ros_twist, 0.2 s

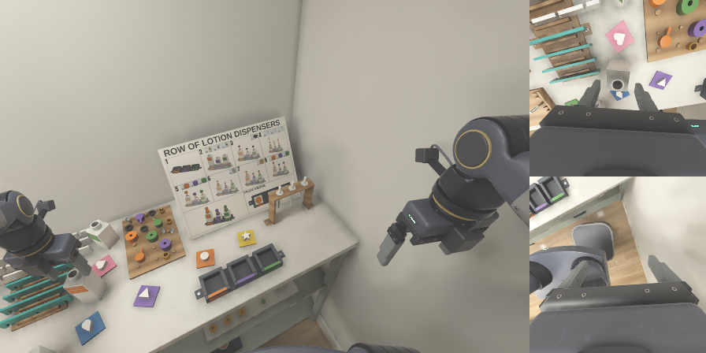R 218 -308 312, 0 0 -100, 0 -100 0, 110. L 391 396 131, 0 0 -100, -1 -100 0, 62. Base. Camera 52 -14 697, 71 -13 -69, -17 -98 0

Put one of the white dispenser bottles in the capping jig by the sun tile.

right_twist: {linear: {x: 0.000, y: 0.000, z: 0.000}, angular: {x: 0.00, y: 0.00, z: 0.00}}
right_gripper: {position: 0.110}
left_twist: {linear: {x: 0.004, y: 0.002, z: -0.086}, angular: {x: 0.00, y: 0.00, z: 0.00}}
left_gripper: {position: 0.062}
cmd_vel: {linear: {x: 0.000, y: 0.000}, angular: {z: 0.00}}
